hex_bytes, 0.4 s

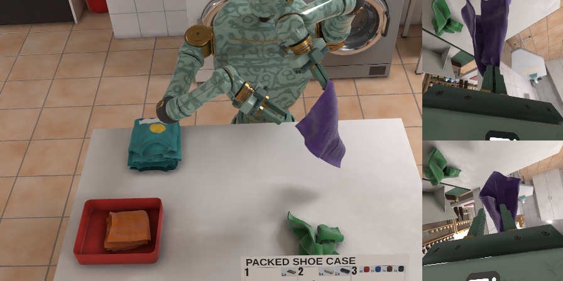R 129 1179 1273, 79 50 -35, 40 0 92, 32. L 257 1031 1250, 50 81 -31, 75 -22 63, 3. Base. Camera 1455, -5 71 71, 100 8 0

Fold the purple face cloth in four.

7807FD8AB800800800B5C800800800800800800FFF800800800
